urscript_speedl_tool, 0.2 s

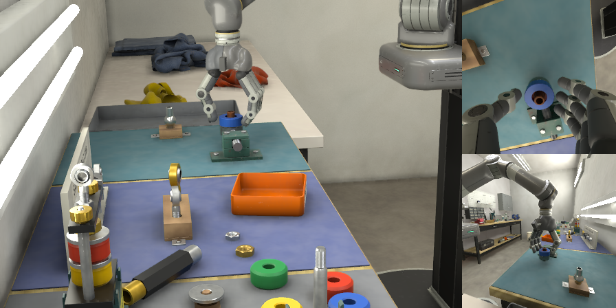R -15 466 1845, 0 100 0, 97 0 -23, 67, tips 0 -46 176, 30 44 178, 0 44 178, -30 44 178. Camera 1399, -1 29 96, 100 3 0

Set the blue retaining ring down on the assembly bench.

speedl(in_tool([0.000, 0.000, 0.000, 0.00, 0.00, 0.00]), a=5)
rq_move(152)
set_thumb([0.000, 0.019, 0.000])
set_index([0.000, -0.023, 0.003])
set_middle([0.000, -0.020, 0.000])
set_ring([0.000, -0.019, 0.000])
